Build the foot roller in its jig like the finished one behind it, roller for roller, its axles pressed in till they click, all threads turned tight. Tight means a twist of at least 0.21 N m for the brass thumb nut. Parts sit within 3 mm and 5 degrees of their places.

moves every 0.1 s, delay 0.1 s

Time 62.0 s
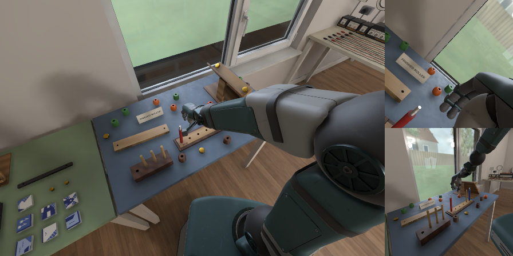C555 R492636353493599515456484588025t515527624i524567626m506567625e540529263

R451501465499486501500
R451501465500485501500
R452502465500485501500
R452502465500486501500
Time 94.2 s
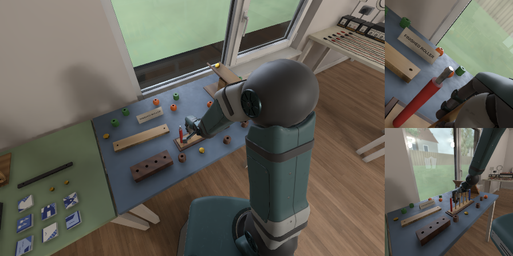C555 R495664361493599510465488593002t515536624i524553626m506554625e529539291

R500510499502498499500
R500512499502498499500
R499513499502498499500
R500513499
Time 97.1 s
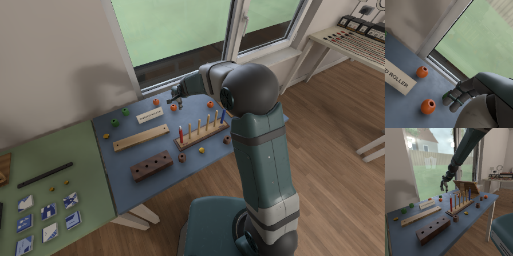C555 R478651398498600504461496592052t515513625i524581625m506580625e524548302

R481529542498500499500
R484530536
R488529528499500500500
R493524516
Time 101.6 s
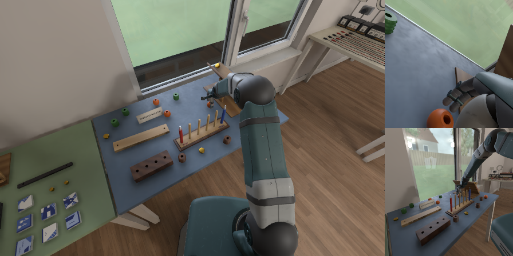C555 R526679424500600500492500600052t515513625i524581625m506580625e539572326

hold
hold
Rt500506500i500495500m500495500
hold
Ri500495500m500495500
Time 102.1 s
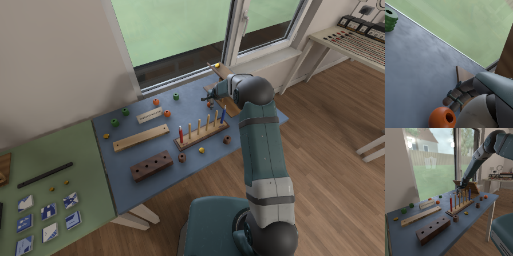C555 R526679424500600500492500600051t515514625i524580626m506580625e539572327

Rt500505500i500495500m500495500
Ri500495500m500495500
Rt500504500i500495500m500495500
Rt500501500i500494500m500495500
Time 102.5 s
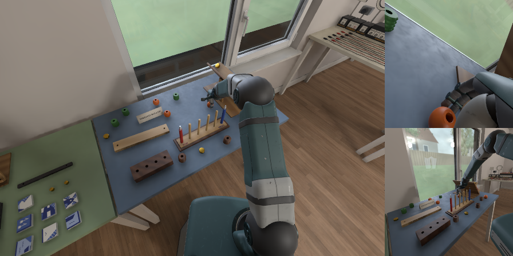C555 R526679424500600500492500600037t515520625i524573626m506573625e539572327

Rt500503499i500498499m500499499
Rt501511498i499496499m500496499
Rt501520495i499493498m500494497
R500495499t502521495i499491498m500492497
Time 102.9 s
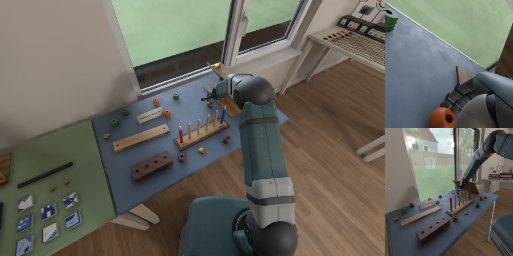C555 R526679424500600500492500600035t515521624i524571625m506571625e539572327

R500487499i499489498m500491497
R498479495
R494475487500499500500
R488471477500497500500
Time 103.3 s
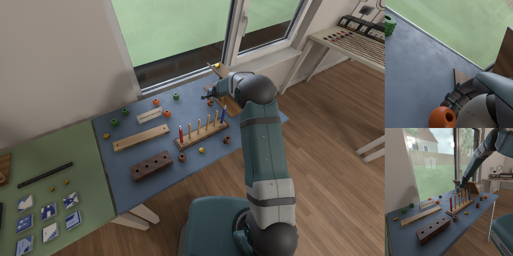C555 R526675423499600500492500600033t515522624i524571625m507570625e539569325

R483468468500496500500
R480467461499496500500
R479468458499495500500
R478470458499495500500
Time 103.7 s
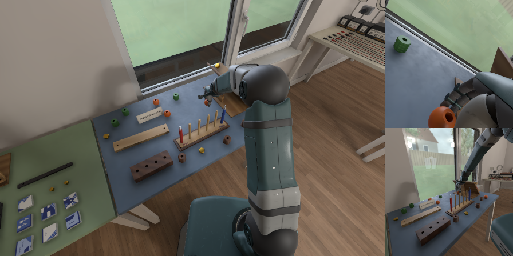C555 R520662411500600501487499599033t515522624i524571626m507570625e537555314

R477471457499494500500
R477471456499494500500
R477471456499494500500
R476472455499493500500
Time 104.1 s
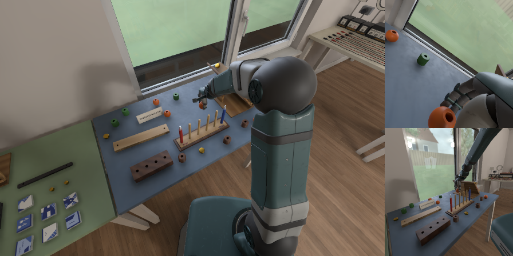C555 R512651395500600501480499598033t515522624i524571626m507570625e536542298

R476473455499493500500
R476474456500493500500
R477475459500493500500
R480479465499493500500
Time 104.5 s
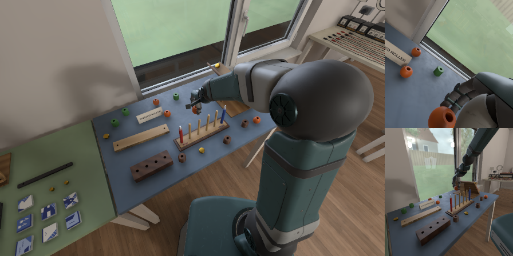C555 R502638374500600501469499595033t515522624i524571626m507570625e537533280

R485485474499495500500
R489491483499497500500
R492495490499498500500
R496498495
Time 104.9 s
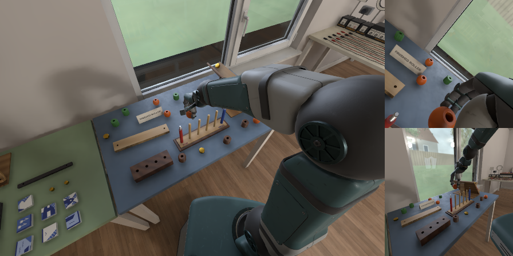C555 R496631363500600501462499593033t515522624i524571626m507570625e539530269

R498499498
hold
hold
hold
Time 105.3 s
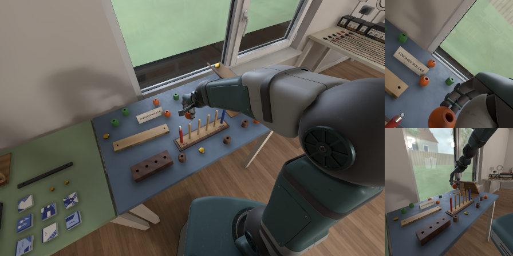C555 R495631361500600500461500592033t515522624i524571626m507570625e539530268

R500511500
R500522500
R500526501
R501523501
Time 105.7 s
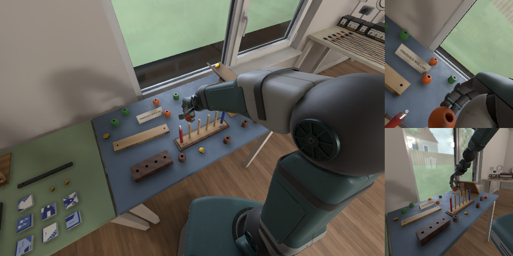C555 R495635361500600500461500592033t515522624i524571626m507570625e538531271

R501517500
R501513500
R500511500
R500512500
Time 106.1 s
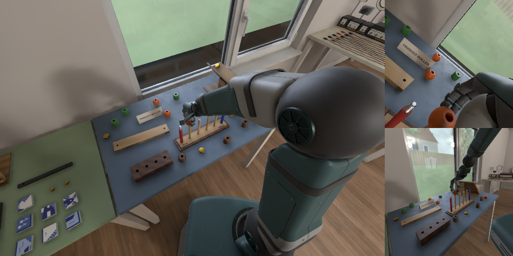C555 R495644362500600500461500592033t515522624i524571626m507570625e536532276

R499517500
R499523501
R499530501
R500535500
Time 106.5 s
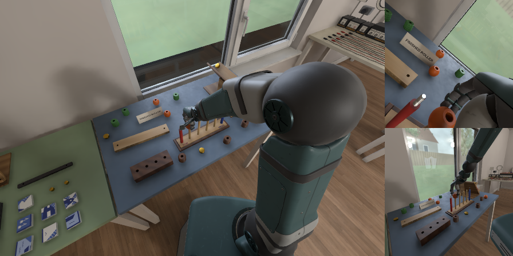C555 R495652362500600500461500592033t515522624i524571626m507570625e534534281

R500537500
R500534499
R500527499
R500518500
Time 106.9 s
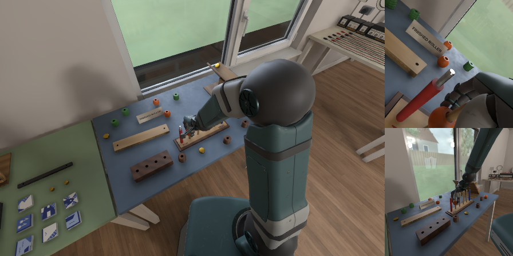C555 R495667362500600500461500592033t515522624i524571626m507570625e529539291

R500509500
hold
hold
hold
R500499500t501510498i499495499m500496499
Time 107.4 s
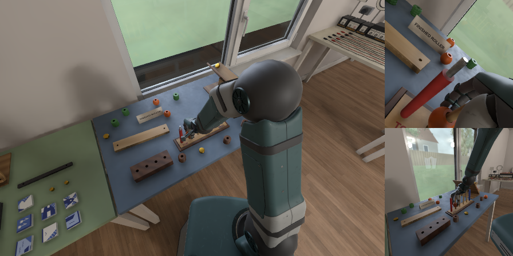C555 R495670362500600500461500592033t515522624i524570626m507570625e527542295

R500496500t500501500i500500501m500499500
R499488500t500498500i500502500m500502500
R499479500t500496500i500504500m500504500
R500466500t500492500i500510499m500509500
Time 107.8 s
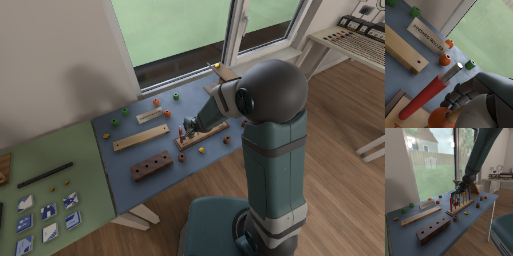C555 R495667362500600500461500592037t515520624i524572626m507572625e528541293

R501457500t500492500m500509500
R501456500t500495500i500505500m500506500
R500462500t500499500
R497472503
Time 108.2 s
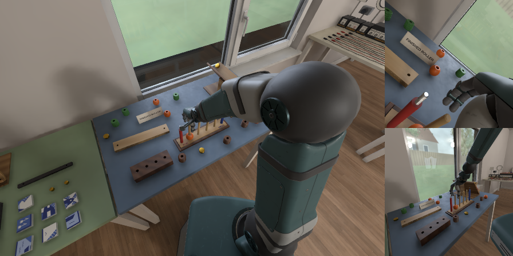C555 R495650362500600500461500592053t515513624i524581626m507581625e533534282

R493480509499501501500
R486486519498502502500
R478491529496504503500
R472497537495505503500
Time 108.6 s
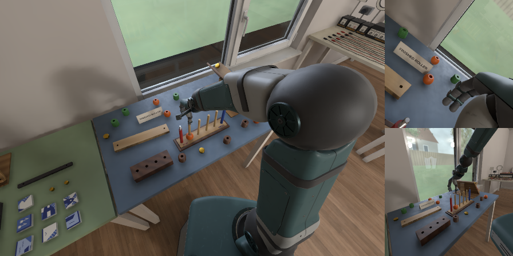C555 R490642367498600498463501593052t515513624i524581626m507581625e534533279

R469502541495505503500
R468507542496505504500
R468512542496506504500
R468517540496506504500
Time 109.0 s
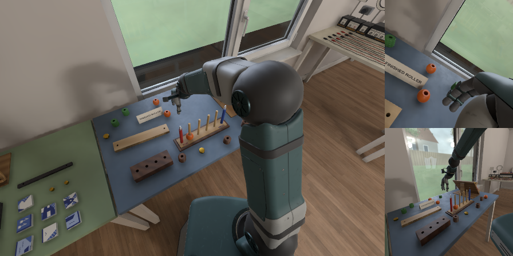C555 R477643384493599491470507595052t515513624i524581626m507581625e527541293

R470521539496506503500
R473527536497505503500
R476532532497505503500
R482537523498504502500
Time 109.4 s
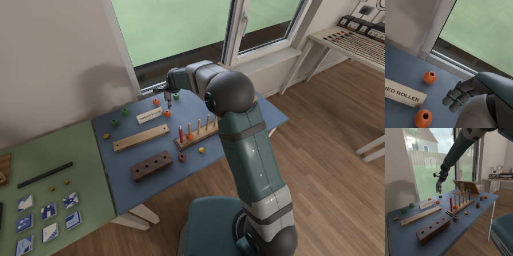C555 R465653400488598485478512597052t515513624i524581626m507581625e518556308

R489537515499503502500
R496531507
R499522502
R500513500
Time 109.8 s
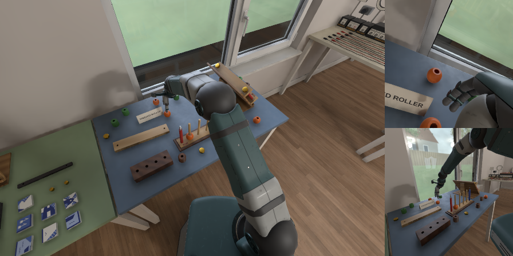C555 R461667405486598483481514597052t515513624i524581626m507581625e513569317

R500507500
hold
R501501500
hold
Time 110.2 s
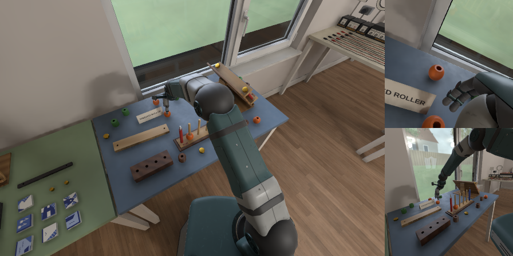C555 R460669405485598484481514597052t515513624i524581626m507581625e512571318

hold
R500506500
R500513499
R500518499
R500518499
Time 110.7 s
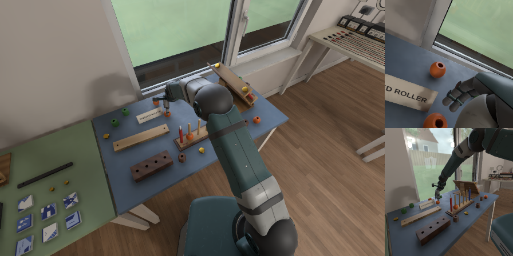C555 R460673405485598484481514597052t515513624i524581626m507581625e512572319

R500516499
R500512500
R500507500
hold
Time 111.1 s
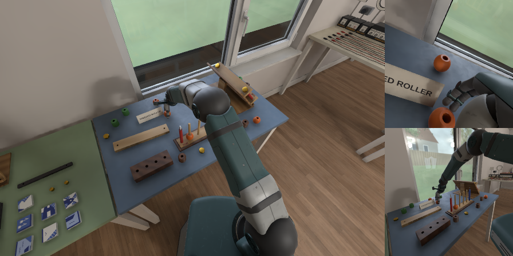C555 R460679405485598483481514597052t515513624i524581626m507581625e511575320

hold
Rt500506500i499494500m499495500
hold
Ri500494500m500495500
Rt500504500i500494500m500495500
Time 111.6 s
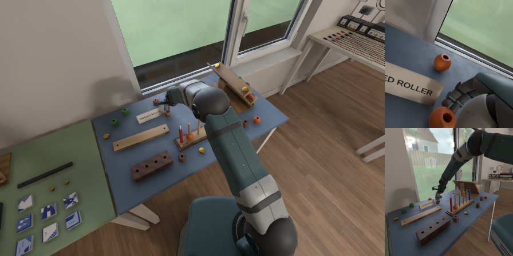C555 R460679405485598484481514597043t515518624i524576626m506576625e511576320

Rt500504500i500494500m500495500
Rt500504500i500493500m500495500
Rt500499500i500498500m500495500
Rt500503499i500497499m500499499
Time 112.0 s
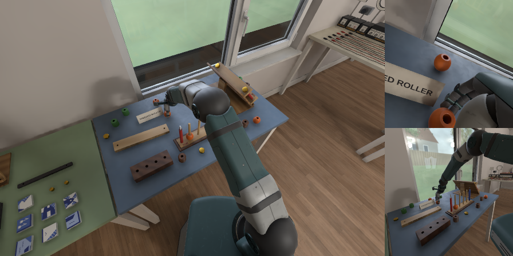C555 R460679405485598484481514597036t515520625i524570626m506571625e511576320

Rt501512498i499494498m500497499
Rt502520496i499491498m500494498
R500499500t502522495i499490498m500492498
R500491500i499489497m500491497
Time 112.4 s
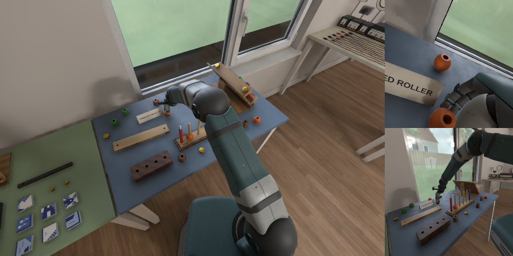C555 R460679405485598484481514597033t515522624i524570626m506571625e511576320

R500481500i498488497
R501470500m499490497
R501463499
R502464497
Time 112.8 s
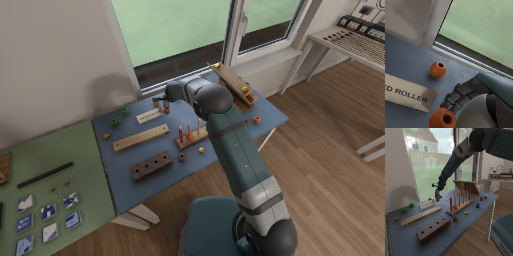C555 R461670405485598484481513597033t515522624i524569626m506570625e512572319

R505468494
R513469485
R520466475500501500500
R526464467500502500500
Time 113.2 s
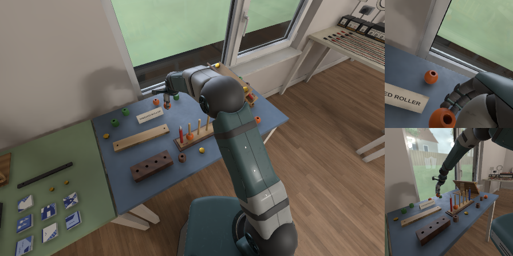C555 R464656400485598484481513597033t515522624i524569626m506570625e515562313

R529465464
R529467462499502499500
R530469461499502500500
R531470461499502500500
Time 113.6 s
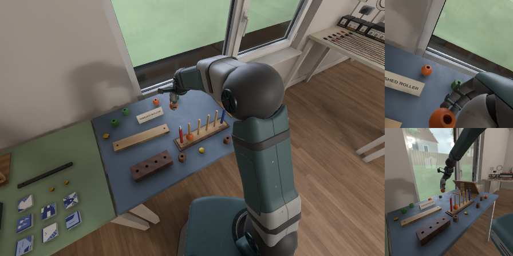C555 R476642385485598485484513598033t515522624i524569626m506570625e524545298

R532470461499502499500
R531472463499503499500
R529475465499503500500
R523481472
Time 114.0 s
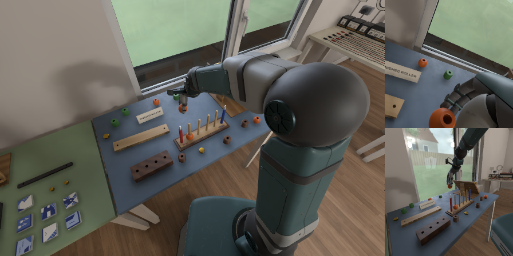C555 R489630369484598485488513598033t515522624i524569626m506570625e534534280

R516486480499501499500
R509492489
R505496495499501500500
R503498498
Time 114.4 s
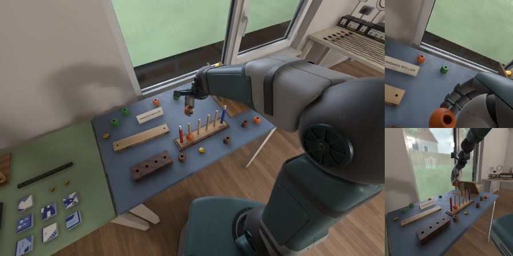C555 R495625362484598485489513599033t515522624i524569626m506570625e539530269

hold
R500500500
hold
hold
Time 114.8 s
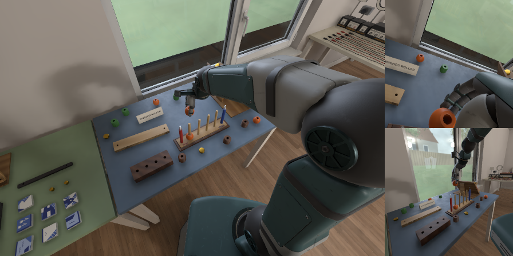C555 R495624361484598485490514599033t515522624i524569626m506570625e539530268

hold
R500511501
R499523502
R498531502
R499533502
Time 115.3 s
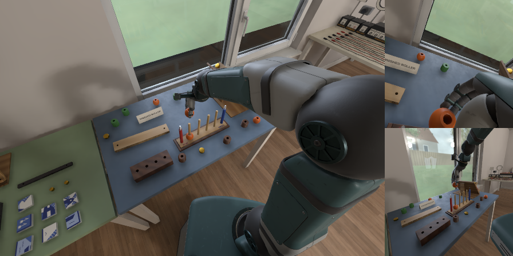C555 R495629362484598485490514599033t515522624i524569626m506570625e538531271

R500528501
R500521500
R500515500
R500512500
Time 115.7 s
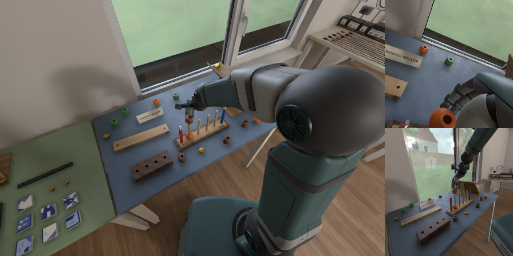C555 R495640362484597485490514599033t515522624i524569626m506570625e536533277

R500511500
R501513499
R502519499
R502524500
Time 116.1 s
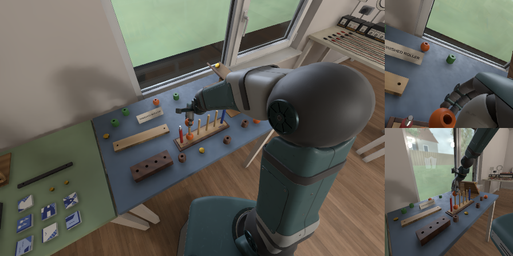C555 R495646362484598485490514599033t515522624i524569626m506570625e534534280

R501528500
R500529500
R500524500
R500517500
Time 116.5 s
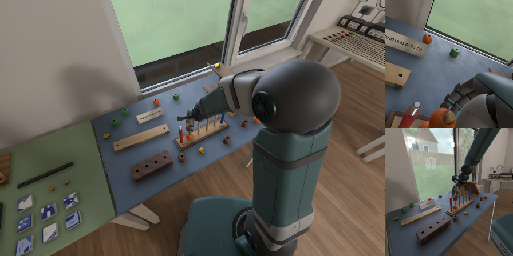C555 R495657362484598485490514599033t515522624i524569626m506570625e532537287

R501508500
hold
R500500500
hold
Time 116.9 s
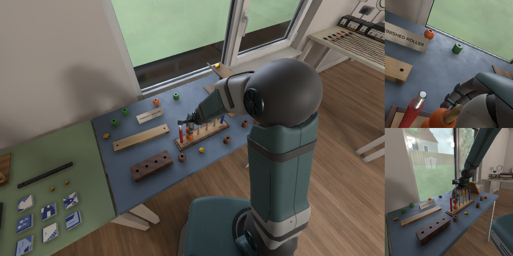C555 R495662362484598485490514599033t515522624i524569626m506570625e530539291

R500500500t501515497i499491498m500493498
R500499500t500505499i500497499m500498499
R500496500t500499500i500501500m500501500
R500487500t500497500i500503500m500503500
R501477500t500496500i500505500m500505500
